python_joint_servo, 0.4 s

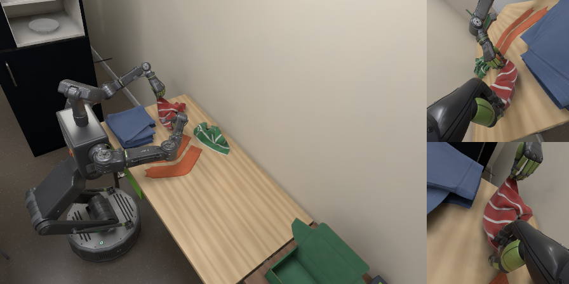R joints 87 16 -94 66 104 -50 -26, 576 29 835, 0 0 -100, 34 94 0, 31, tips 15 24 124, 21 70 125, 4 69 125, -13 70 121, -27 72 110. L joints 66 36 -29 64 83 -96 -68, 589 279 923, 18 -1 -98, -14 99 -4, 0, tips 16 -37 123, 21 -47 124, 4 -44 124, -12 -47 122, -27 -49 110. Torso joints 320. Base. Camera -173 -1160 2217, 48 51 -72, 81 -57 14
right.servo_j([1.517, 0.277, -1.636, 1.153, 1.820, -0.874, -0.455])
right.gripper.move(0.031)
right.move_thumb(0.015, 0.024, 0.124)
right.move_index(0.021, 0.070, 0.125)
right.move_middle(0.004, 0.069, 0.125)
right.move_ring(-0.013, 0.070, 0.121)
right.move_little(-0.027, 0.072, 0.110)
left.servo_j([1.157, 0.627, -0.497, 1.111, 1.446, -1.683, -1.192])
left.gripper.move(0.000)
left.move_thumb(0.016, -0.037, 0.123)
left.move_index(0.021, -0.047, 0.124)
left.move_middle(0.004, -0.044, 0.124)
left.move_ring(-0.012, -0.047, 0.122)
left.move_little(-0.027, -0.049, 0.110)
torso.move(0.320)
base.move(0.000, 0.000, 0.000)

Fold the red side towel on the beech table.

right.servo_j([1.514, 0.275, -1.639, 1.150, 1.820, -0.877, -0.456])
right.gripper.move(0.018)
right.move_thumb(0.015, 0.032, 0.124)
right.move_index(0.021, 0.063, 0.125)
right.move_middle(0.004, 0.063, 0.125)
right.move_ring(-0.013, 0.064, 0.121)
right.move_little(-0.027, 0.064, 0.110)
left.move_thumb(0.017, -0.049, 0.118)
left.move_index(0.020, -0.038, 0.121)
left.move_middle(0.004, -0.041, 0.123)
left.move_little(-0.028, -0.050, 0.110)
